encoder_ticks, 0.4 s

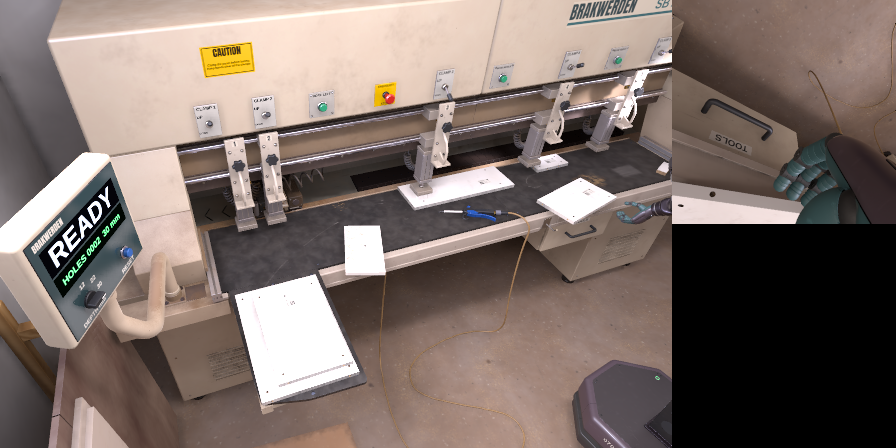R joints -6 59 -44 115 -53 -59 -108, 561 -190 59, 98 -11 -18, -13 31 -94, 32, tips 15 23 124, 21 70 125, 4 71 125, -13 71 122, -27 73 110. Torso joints 784. Base. Camera -206 1756 1327, 67 -38 -64, -50 -87 0
1975,2725,1544,3352,1440,1375,818,32,15,23,124,21,70,125,4,71,125,-13,71,122,-27,73,110,784,0,0,2048

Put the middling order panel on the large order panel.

1908,2844,1559,3341,1672,1311,540,32,15,23,124,21,70,125,4,71,125,-13,71,122,-28,74,110,784,0,0,2048
